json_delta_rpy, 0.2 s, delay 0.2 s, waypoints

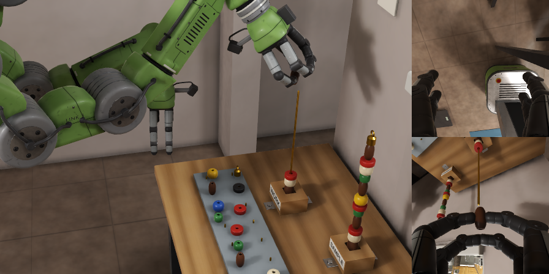R 657 -29 308, 61 -23 -76, 35 94 -1, 10, tips 18 -12 130, 18 13 130, -18 5 130, -18 -5 129. L 383 271 4, 0 0 -100, -5 -100 0, 126, tips 18 74 147, 18 -74 147, -18 -74 147, -18 74 147. Base. Camera 384 -1051 843, 7 84 -54, 100 -8 0

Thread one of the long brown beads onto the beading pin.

{"right": {"position": {"x": 10.9, "y": -4.1, "z": -2.4}, "rotation": {"roll": -0.1, "pitch": -0.1, "yaw": -0.1}, "grip": 0.00, "thumb": {"thumb_x": 0.0, "thumb_y": 12.3, "thumb_z": -7.3}, "index": {"index_x": 0.0, "index_y": -19.6, "index_z": -12.1}, "middle": {"middle_x": 0.0, "middle_y": -18.3, "middle_z": -13.6}, "ring": {"ring_x": 0.0, "ring_y": 18.8, "ring_z": -13.5}}, "left": {"position": {"x": -0.1, "y": 0.1, "z": 0.0}, "index": {"index_x": 0.0, "index_y": -0.1, "index_z": 0.0}, "middle": {"middle_x": 0.0, "middle_y": -0.1, "middle_z": 0.0}}, "base": {"forward": 0.1, "left": -0.3, "turn_left": 0.0}}
